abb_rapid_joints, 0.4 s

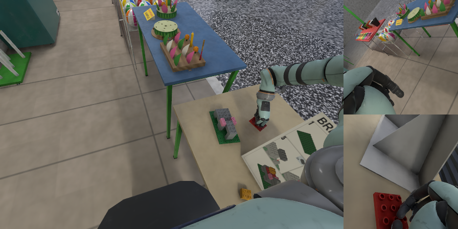R joints 73 80 -114 75 -78 93 -12, 327 -502 48, 1 0 -100, -90 43 -1, 0, tips 15 29 90, 16 47 91, 6 37 55. L joints 146 131 -109 127 133 -97 39, 332 394 411, 0 0 -100, -96 29 0, 28, tips 13 -11 104, 13 -67 105, 5 -37 62. Torso joints 271. Base. Camera 114 -24 606, 53 -18 -83, -29 -96 3
T_ROB_R: MoveAbsJ [73.4,80.1,-113.9,74.8,-78.2,93.3,-11.9], vmax, fine, tool0;
T_ROB_R: g_MoveTo 0.0;
T_ROB_R: Set_thumb [14.8,29.3,89.8];
T_ROB_R: Set_index [16.3,46.6,90.9];
T_ROB_R: Set_middle [5.6,36.6,54.7];
T_ROB_L: MoveAbsJ [145.7,131.1,-108.8,126.7,132.9,-96.7,38.9], vmax, fine, tool0;
T_ROB_L: g_MoveTo 28.3;
T_ROB_L: Set_thumb [13.0,-11.1,104.3];
T_ROB_L: Set_index [12.8,-67.3,105.1];
T_ROB_L: Set_middle [5.4,-36.8,62.2];
Set_torso [270.9];
Set_base [0.0,0.0,0.0];

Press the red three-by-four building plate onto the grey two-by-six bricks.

T_ROB_R: MoveAbsJ [90.3,76.2,-120.0,88.9,-93.7,100.7,-18.4], vmax, fine, tool0;
T_ROB_R: g_MoveTo 0.5;
T_ROB_R: Set_thumb [15.2,32.1,88.6];
T_ROB_R: Set_index [16.5,44.6,89.5];
T_ROB_R: Set_middle [5.6,36.5,55.1];
T_ROB_L: MoveAbsJ [145.7,131.1,-108.9,126.7,132.8,-96.6,38.9], vmax, fine, tool0;
T_ROB_L: g_MoveTo 28.0;
T_ROB_L: Set_index [12.8,-67.5,105.0];
T_ROB_L: Set_middle [5.5,-36.9,61.4];
Set_base [-0.1,0.1,0.0];
